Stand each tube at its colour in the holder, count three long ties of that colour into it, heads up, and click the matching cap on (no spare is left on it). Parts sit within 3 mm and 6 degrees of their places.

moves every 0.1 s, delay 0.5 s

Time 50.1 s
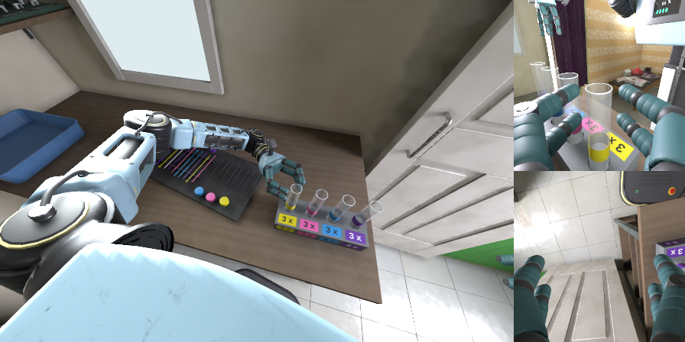C554 R618579252500600500410500544112t519434631i519566631m481566631r481434631e604514177 L525602312550500414414501450040t518528631i519472631m481472631r481528631e436568327 E526553

hold
hold
Lt500502501i500498501m500498501r500502501
Lt500511503i500489503m500489503r500511503
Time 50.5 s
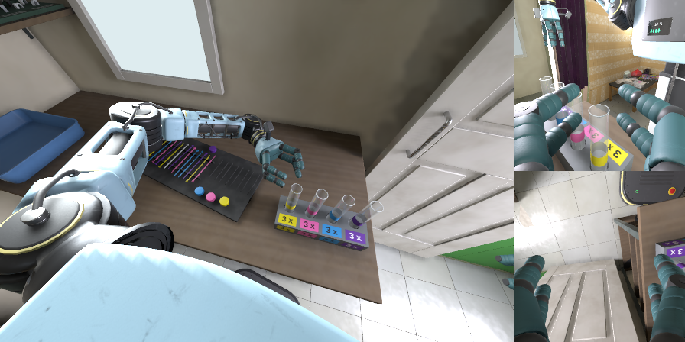C554 R618579252500600500410500544112t519434631i519566631m481566631r481434631e604514177 L523592316550500414414501450040t518528631i519472631m481472631r481528631e433564327 E526553

Lt500523503i500476503m500475503r500524503
Lt500531500i500470500m500469500r500533500
Lt500528498i500471498m500471498r500529498
Lt500518497m500481497r500519497
Lt500508498
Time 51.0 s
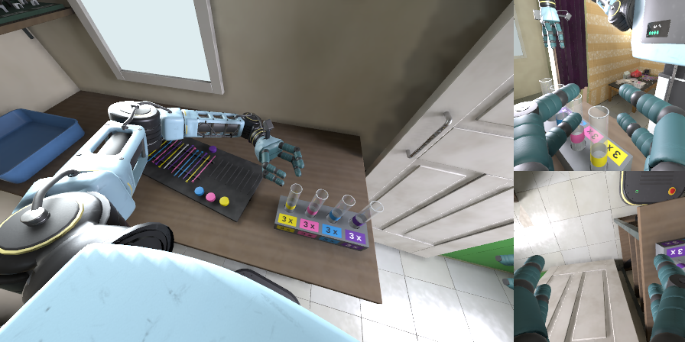C554 R618579252500600500410500544112t519434631i519566631m481566631r481434631e604514177 L522591316550499414414501450041t518528631i519471631m481472631r481529631e433563327 E526553

hold
hold
L499495499t500488500i500511500m500511500r500489500
L498492500501500499500
